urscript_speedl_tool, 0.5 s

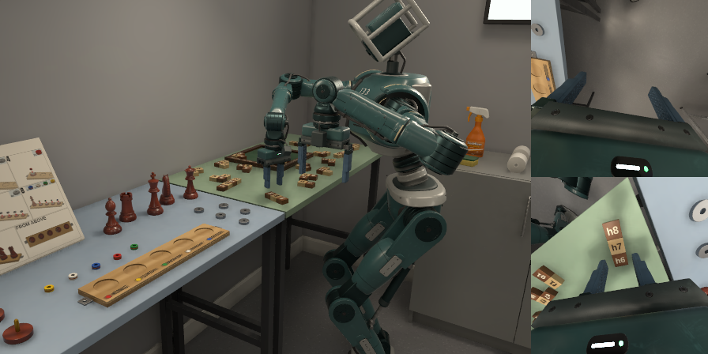R 35 515 1517, -1 100 0, -77 0 -64, 44. L 152 360 1145, 0 100 -1, 83 0 -55, 110. Base. Camera 1373, 1 31 95, 100 -2 0

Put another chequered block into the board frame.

speedl(in_tool([-0.001, -0.001, 0.010, 0.00, 0.00, 0.00]), a=5) # right
rq_move(154) # right
speedl(in_tool([0.000, 0.000, 0.000, 0.00, 0.00, 0.00]), a=5) # left
rq_move(0) # left
set_base([0.000, 0.000, 0.000])
